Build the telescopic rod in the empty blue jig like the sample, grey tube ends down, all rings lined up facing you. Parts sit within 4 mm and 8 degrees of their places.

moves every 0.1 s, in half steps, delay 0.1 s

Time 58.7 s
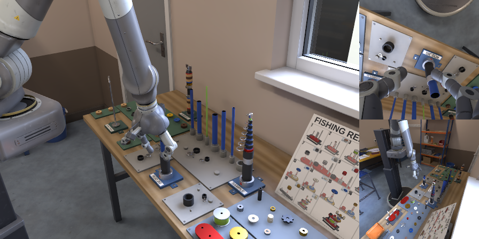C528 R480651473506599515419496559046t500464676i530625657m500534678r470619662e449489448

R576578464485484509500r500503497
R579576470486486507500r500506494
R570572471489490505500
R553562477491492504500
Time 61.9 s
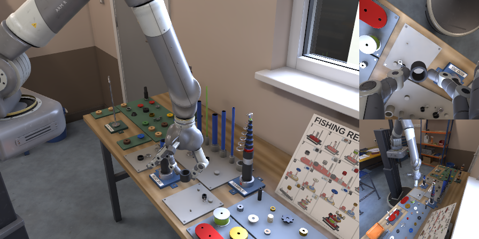C528 R498657466497600502412497548032t500471675i530614666m500526678r470616664e460501456

R463416572
R455436587
R448454597
R451468594
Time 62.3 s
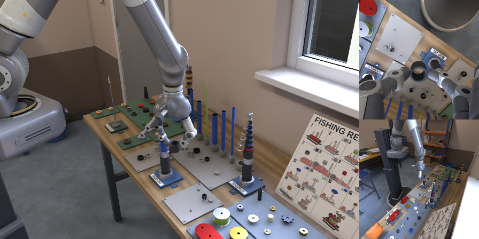C528 R488639486497600502412497548032t500471675i530614666m500526678r470615664e442485465

R457478582
R470494558
R481506535
R492506517
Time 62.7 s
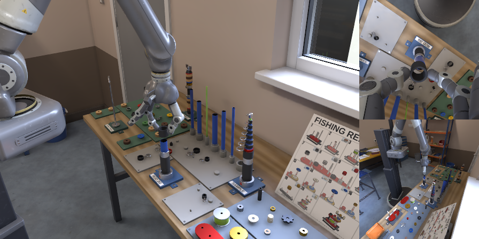C528 R481636498497600501412497548032t500471675i530614666m500526678r470615664e437484471

hold
R498500501
hold
R500502500
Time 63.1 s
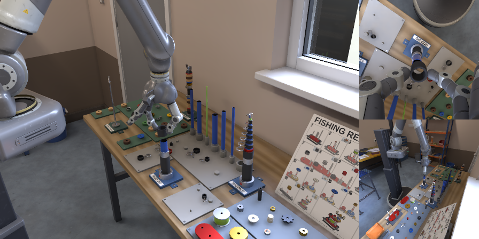C528 R480637500497600502412496548032t500471675i530614666m500526678r470615664e437484472

R502512499498500501500t500502500
R504522498
R504522500498500501500
R502516499
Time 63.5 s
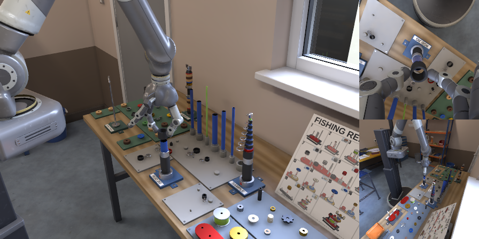C528 R481640500496600501412496548031t500471676i530614666m500526678r470615664e439486473

R500510500
R500508500
R500508500
R499508498
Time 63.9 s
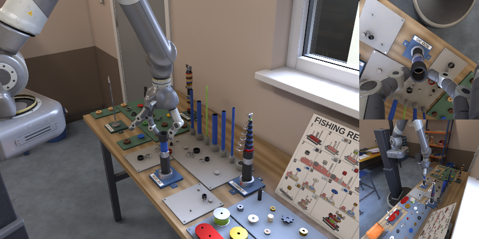C528 R481642500496600500412496548031t500471676i530614666m500526678r470615664e441488475

R499506498
R500506500
hold
hold
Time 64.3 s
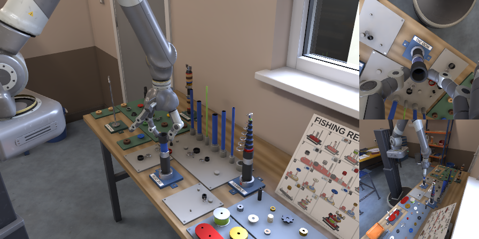C528 R481644500496600500412496548031t500471676i530614666m500526678r470615664e442488475

hold
R499502498t500504499i500506495m500494499
R499506498t500513496i500505496m500481494r500498501
R500512500t500522492i500502498m500467486r500495504
R500518500t500528488i500499501m500460480r500492505
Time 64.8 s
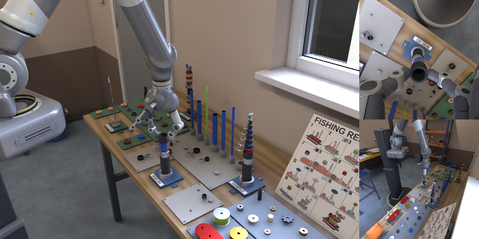C528 R481644500496600500412496548029t500472675i530614666m500525677r470615665e442489475

R500526500i500497502r500492505
R497536499t500526489i500498501m500460481r500492505e518522520
R500542500i500497502r500492505e521526521
R500538500i500495503r500492504e521526517
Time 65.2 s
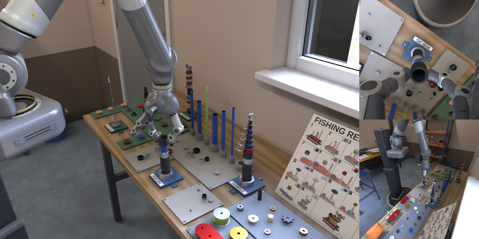C528 R481648500496600501412496548027t500474675i530610669m500524677r470606671e445491477

R497532499i500494504e519522511
R497526499e514516507
Ri500497502r500496501e511514506
hold
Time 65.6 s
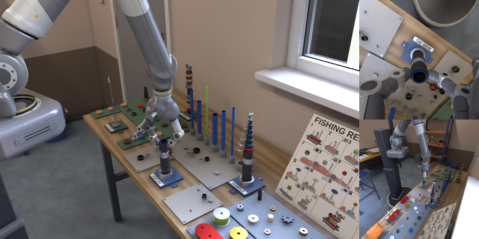C528 R481653500496600501412496548028t500474675i530605672m500525677r470598675e447494479

R500512500i500500499r500498501
hold
Ri500499500
R499514498i500495503
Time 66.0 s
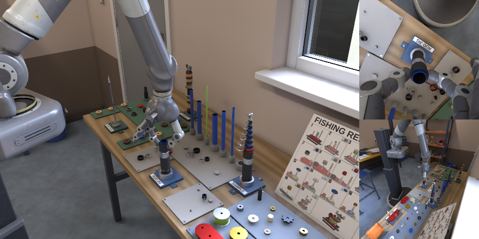C528 R481653500496600501412496548028t500473675i530603673m500525677r470595676e448494479

R499518498i500493503
hold
hold
Ri500498501
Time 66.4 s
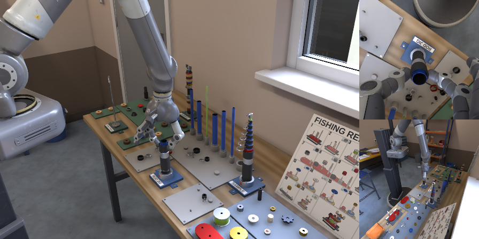C528 R481654500496600501412496548028t500473675i530596675m500525677r470595676e448495479

hold
R498510501498500501500t500520493m500468487
R498504501t500507498i500501500m500488497
R500496500t500499500i500501499m500500501
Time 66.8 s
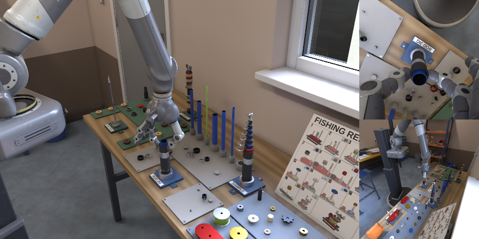C528 R481654500496600500412496548028t500473675i530595676m500525677r470595676e448495480

R499496498t500498500m500501500
Rt500497500m500502500
Rt500496500m500503499
Rt500493500i500513493m500506499r500514493
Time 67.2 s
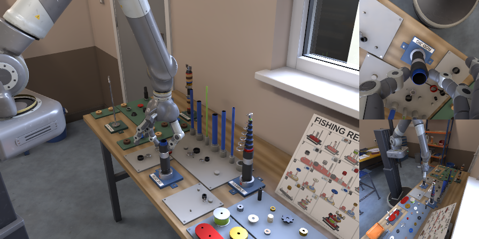C528 R481653500496600500412496548035t500470675i530596675m500528678r470595676e448495479

Rt500495500i500517491m500506500r500520489
Rt500497501i500516491m500504501r500516491
Rt500495502i500510493m500505502r500508494
Rt500481506i500508494m500519505r500506496
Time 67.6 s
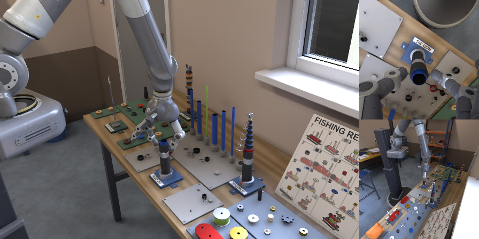C528 R481653500496600500412496548045t500465675i530611667m500533678r470612667e448495479

Rt500461505i500508494m500538504r500508494
Rt500454500i500508494m500545499r500509493
Rt500461495i500506495m500537495r500506495
hold
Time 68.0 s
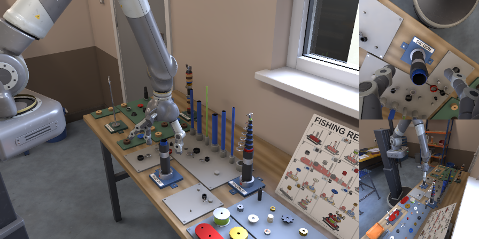C528 R481653500496600500412496548128t500425681i530622659m500576682r470622659e448495479

Rt500487496
hold
Rt500498499m500499500
R501500502t500508500m500491500
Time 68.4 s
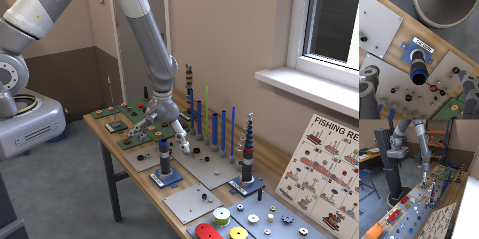C528 R481653500496600500412496548152t500408676i530625657m500590678r470624657e448495479

R501498506t500512500m500488500
R499500512500498500500t500511499m500489499
R500506518500496500500t500509499m500489499
R499510522500496500500t500507500m500489500
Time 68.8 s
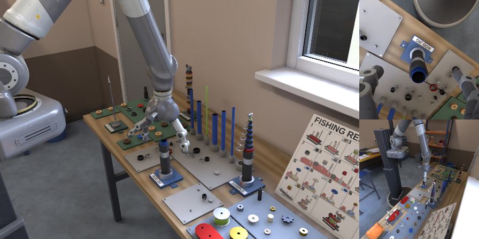C528 R481653501496600500412496548135t500419676i530625657m500577678r470625657e447495480

R500512524500496500500t500506500m500488500
R500516529502496499500t500507500m500487500
R501520530502494499500t500507499m500488500
R500522533500492500500t500508499m500488500
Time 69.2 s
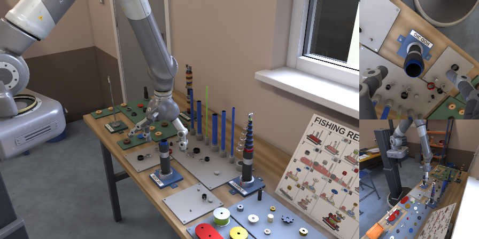C528 R481657507496600500410496544109t500428676i530625657m500560678r470625657e449499485

R501522535500492500500t500508500m500488500
R501522535502492499500t500509500m500488495
R501522535502490499500t500510500m500488489
R499522536500490500500t500510500m500487484
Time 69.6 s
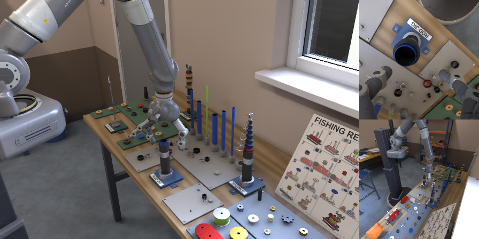C528 R481662515496600500408496538084t500437676i530625657m500545675r470625657e451504490

R500524538500490500500t500510500m500489488
R501524535502490499500t500510499m500496493
R500524533502492499500t500511493m500497498
R500524533502492499500t500512488m500497499
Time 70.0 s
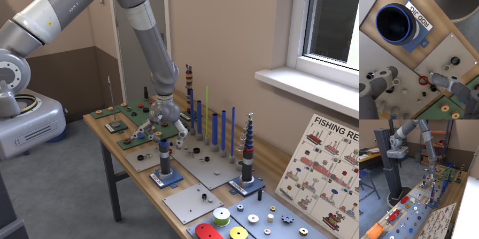C528 R481666522496600500405496532062t500447676i530625657m500533661r470625657e452508494

R501524535502490499500t500512484
R501524535500490500500t500512488
R501524535500492500500t500506499i500499501m500495499r500499500
R500524533502492499500t500505503i500494505m500486495r500497503
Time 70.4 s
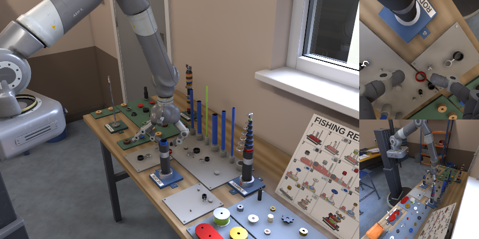C528 R481672531496600500403496524041t500465659i530625657m500530660r470624657e453516500

R500524529503492501500t500497501i500501500m500501500r500501499
R501522526502494499500t500499497
R502522523502494499500t500500496
R499520522500494500500t500502498i500501499m500503501
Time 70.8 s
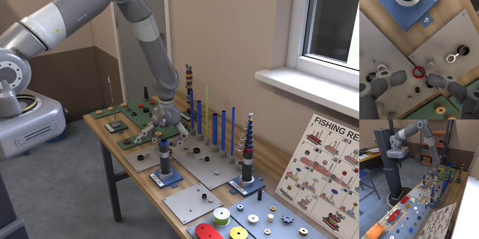C528 R482677536496600501402496519038t500466660i530623658m500527659r470623659e454520503

R500518518500496500500
R500514513t500502500r500504496
R500514509502498499500
R501510506t500501500
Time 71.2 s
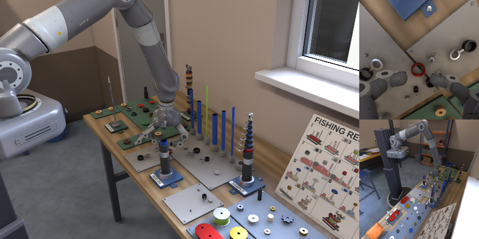C528 R481681541495600500401495516039t500467658i530624657m500529660r470622659e454525505

R502508504500498500500
R501506502
hold
hold
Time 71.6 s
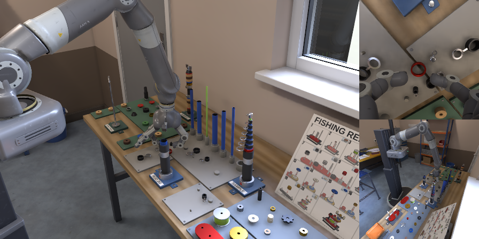C528 R482683542496600501401495515038t500468658i530624657m500529660r470622659e455527506

R499500498
R497508499
R498518501
R500520500
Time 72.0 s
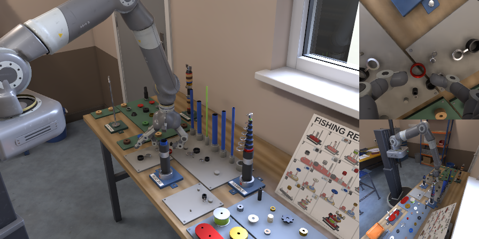C528 R481685542496600501401495515038t500468658i530624657m500529660r470622659e455527506

R500516500t500504500m500496500r500503498
R500512500t500505500m500495500
R500508500m500495500
Rt500504500m500495500
